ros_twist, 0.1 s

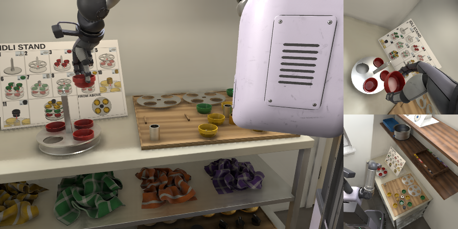R 534 -167 213, 0 0 -100, 76 -64 0, 54, tips 13 6 105, 20 72 105, 5 73 106, -8 35 49. Base. Camera 91 471 384, 28 -89 -35, -95 -30 0

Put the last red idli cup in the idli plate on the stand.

twist: {linear: {x: 0.183, y: 0.097, z: -0.139}, angular: {x: -0.02, y: 0.04, z: 0.82}}
gripper: {position: 0.039}
thumb: {thumb_x: 0.000, thumb_y: 0.000, thumb_z: 0.000}
index: {index_x: 0.000, index_y: 0.000, index_z: 0.000}
middle: {middle_x: 0.000, middle_y: 0.000, middle_z: 0.000}
ring: {ring_x: 0.000, ring_y: 0.000, ring_z: 0.000}
cmd_vel: {linear: {x: 0.000, y: 0.000}, angular: {z: 0.00}}
